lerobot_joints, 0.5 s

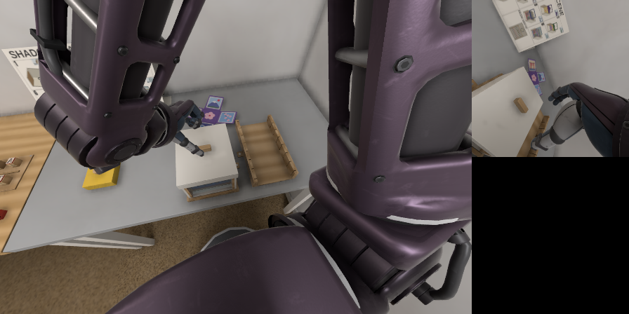R joints 154 0 -123 130 106 -75 108, 348 -44 230, -6 -45 -89, 98 -21 4, 69, tips 12 -2 105, 20 80 105, 5 80 106, -8 34 55, -18 32 50. Torso joints 595. Base. Camera 112 -29 501, 48 -22 -85, -42 -91 0
{"j1.pos": 153.7, "j2.pos": -0.3, "j3.pos": -123.1, "j4.pos": 130.3, "j5.pos": 106.4, "j6.pos": -74.7, "j7.pos": 107.8, "grip.pos": 85, "thumb_x.pos": 12.1, "thumb_y.pos": -1.6, "thumb_z.pos": 104.8, "index_x.pos": 19.8, "index_y.pos": 79.7, "index_z.pos": 105.2, "middle_x.pos": 4.9, "middle_y.pos": 80.2, "middle_z.pos": 105.7, "ring_x.pos": -8.2, "ring_y.pos": 33.8, "ring_z.pos": 55.1, "little_x.pos": -17.8, "little_y.pos": 32.5, "little_z.pos": 49.9, "t1.pos": 595.1, "forward.pos": 0.0, "left.pos": 0.0, "turn_left.pos": 0.0}

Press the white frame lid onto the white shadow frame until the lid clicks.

{"j1.pos": 157.7, "j2.pos": 1.5, "j3.pos": -119.2, "j4.pos": 130.4, "j5.pos": 111.9, "j6.pos": -77.3, "j7.pos": 104.7, "grip.pos": 87, "thumb_x.pos": 12.2, "thumb_y.pos": -2.4, "thumb_z.pos": 104.7, "index_x.pos": 19.8, "index_y.pos": 80.3, "index_z.pos": 105.4, "middle_x.pos": 4.8, "middle_y.pos": 80.7, "middle_z.pos": 105.7, "ring_x.pos": -8.2, "ring_y.pos": 33.9, "ring_z.pos": 55.0, "little_x.pos": -17.4, "little_y.pos": 32.6, "little_z.pos": 49.2, "t1.pos": 595.4, "forward.pos": 0.0, "left.pos": 0.1, "turn_left.pos": 0.0}
